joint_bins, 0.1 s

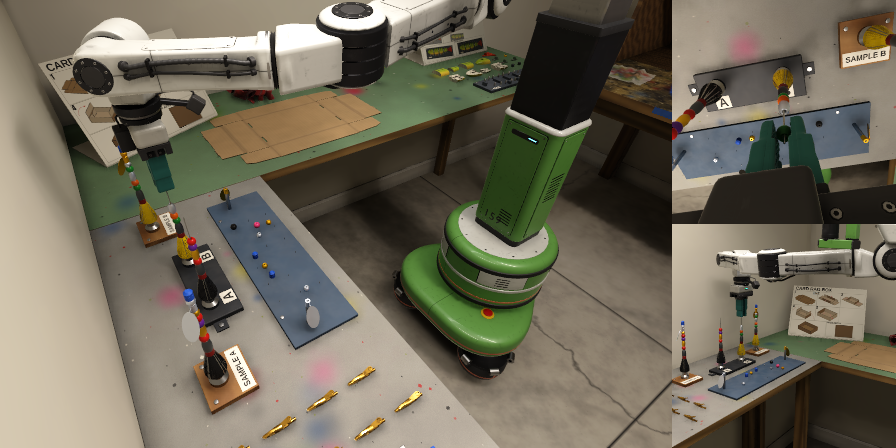R joints -20 84 86 49 -83 -89 -28, 967 -88 1042, 0 0 -100, 0 -100 0, 13. Torso joints 509. Base. Camera 1029 573 1447, -42 -63 -65, -84 55 0

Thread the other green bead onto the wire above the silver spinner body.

129 125 128 127 130 130 129 0 128 128 128 128
